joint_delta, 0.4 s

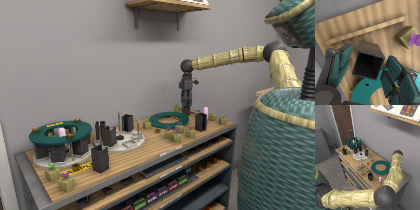R joints 151 57 22 96 -62 -77 -25, 704 -539 980, 0 0 -100, -67 74 0, 64. Torso joints 511. Base. Camera 46 690 1362, 56 -78 -28, -81 -59 0

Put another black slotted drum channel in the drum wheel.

R496503498504495508502500 B500500500
